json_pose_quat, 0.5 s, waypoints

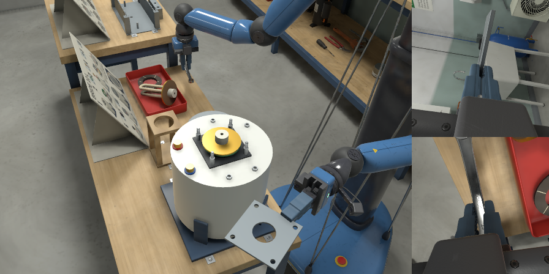R 310 -662 793, -1 0 -100, 95 -30 -1, 13. L 547 208 997, 98 21 0, 0 0 -100, 5. Base. Camera 955 526 1691, -38 -61 -69, -85 52 1
{"right": {"position": [0.310, -0.662, 0.793], "rotation": [0.001, -0.805, -0.593, 0.003], "gripper": 0.013}, "left": {"position": [0.547, 0.208, 0.997], "rotation": [0.551, -0.550, 0.446, -0.442], "gripper": 0.005}, "base": [0.000, 0.000, 0.000]}

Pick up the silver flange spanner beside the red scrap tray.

{"right": {"position": [0.309, -0.663, 0.911], "gripper": 0.000}, "left": {"position": [0.547, 0.208, 1.116], "rotation": [0.553, -0.548, 0.443, -0.445], "gripper": 0.000}}
